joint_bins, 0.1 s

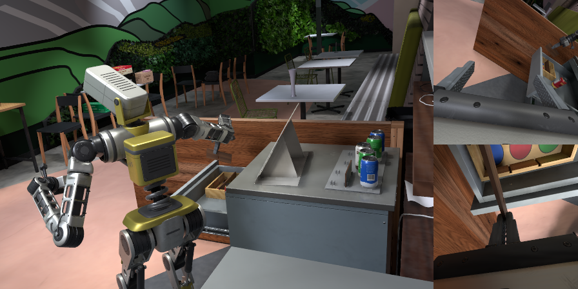R joints 31 61 -8 48 73 -82 -65, 440 -611 207, 31 18 -93, -52 85 -1, 4. L joints -26 24 32 135 92 -70 145, 336 230 321, 60 -73 -33, -69 -68 25, 110. Torso joints 369. Base. Camera -1392 546 950, 80 -51 -31, -56 -82 -10

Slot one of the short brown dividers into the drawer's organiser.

107 132 132 138 130 132 133 0 128 128 128 128 128 128 128 255 128 128 128 128
